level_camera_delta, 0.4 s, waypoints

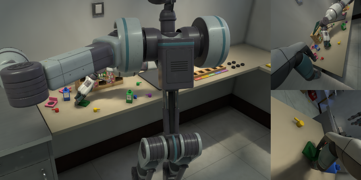R -340 877 1401, -46 87 19, -39 0 -92, 30, tips 21 24 153, 21 94 154, 9 54 84. L -493 663 1140, 1 100 0, -18 0 -98, 27, tips 21 -25 153, 22 -90 155, 9 -55 93. Camera 897, 1 49 87, 100 -2 0

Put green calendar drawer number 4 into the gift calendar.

R504475492500497500485t503528493i504472494m500500496 L500500500t500500500i499501500m500500500
